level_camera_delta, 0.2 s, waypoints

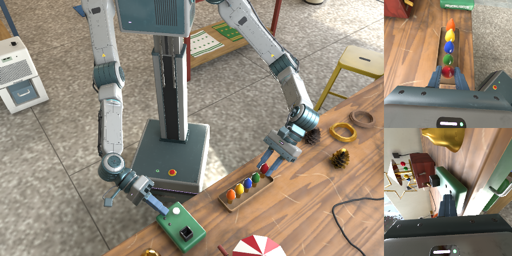R -88 854 479, 77 42 -48, -36 91 22, 0. L 238 834 623, -53 75 -39, -59 -1 80, 29. Camera 1782, 0 72 70, 100 0 0

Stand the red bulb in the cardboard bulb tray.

R501505500501500501501 L501521499500499499496
